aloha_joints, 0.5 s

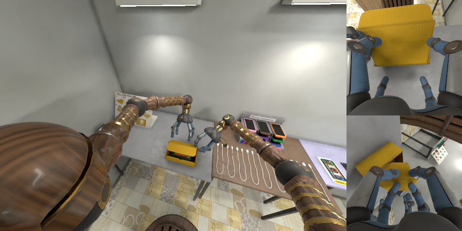R joints 17 62 -83 59 117 -94 -86, 609 67 973, -68 49 -55, -25 55 79, 40, tips 0 -30 179, 30 0 179, 0 30 179, -30 0 179. L joints 31 76 -101 61 110 -102 -8, 661 211 966, -61 -15 -78, -64 67 38, 159, tips 0 89 179, 90 0 179, 0 -89 179, -90 0 179. Torso joints 449. Base. Head 25 42. Camera 116 36 1699, 67 31 -67, 42 -91 0
[0.544, 1.324, -1.757, 1.071, 1.913, -1.773, -0.145, 0.81, 0.000, 0.089, 0.179, 0.090, 0.000, 0.179, 0.000, -0.089, 0.179, -0.090, 0.000, 0.179, 0.300, 1.076, -1.456, 1.036, 2.042, -1.646, -1.508, 0.20, 0.000, -0.030, 0.179, 0.030, 0.000, 0.179, 0.000, 0.030, 0.179, -0.030, 0.000, 0.179, 0.449, 0.000, 0.000, 0.000, 0.437, 0.734]

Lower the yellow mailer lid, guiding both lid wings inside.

[0.529, 1.310, -1.802, 1.090, 1.915, -1.756, -0.036, 0.82, 0.000, 0.090, 0.179, 0.090, 0.000, 0.179, 0.000, -0.089, 0.179, -0.090, 0.000, 0.179, 0.300, 1.075, -1.456, 1.036, 2.042, -1.646, -1.508, 0.20, 0.000, -0.030, 0.179, 0.029, 0.000, 0.179, 0.000, 0.030, 0.179, -0.029, 0.000, 0.179, 0.449, 0.000, 0.000, 0.000, 0.437, 0.734]
